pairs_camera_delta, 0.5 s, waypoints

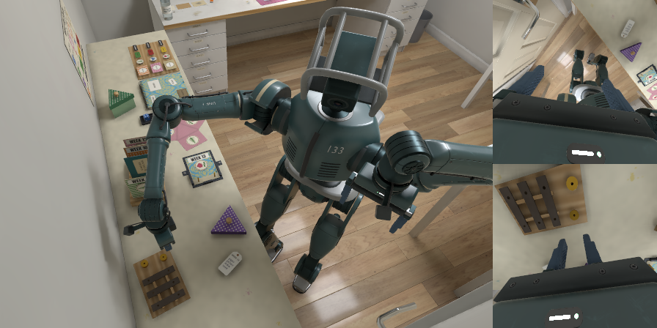R -263 256 1058, -2 62 78, -50 -68 53, 32. L 274 108 725, -2 61 79, -80 -49 36, 110. Base. Camera 1114, 2 -61 -79

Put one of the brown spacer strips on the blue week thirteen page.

R: position x=+3 y=+79 z=+13 rotation rx=+0.0 ry=+0.3 rz=+0.4 | L: position x=+0 y=+0 z=+0 | base forward=+0 left=+0 turn_left=+0.0
